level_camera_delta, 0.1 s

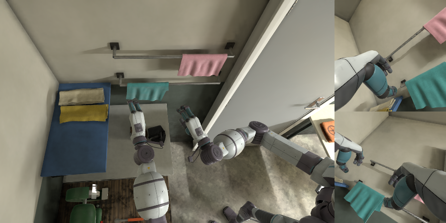R 149 924 491, -44 46 77, -21 -89 41, 50, tips 21 23 153, 29 93 154, 6 93 155. L -96 904 507, -30 49 82, 16 87 -46, 49, tips 21 -23 153, 30 -93 154, 6 -93 154. Base. Camera 2227, 7 87 48, 100 -8 0

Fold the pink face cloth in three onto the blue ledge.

R530498516511499506501t500500500m500500500 L535497517513498504501t500501500 B500500500
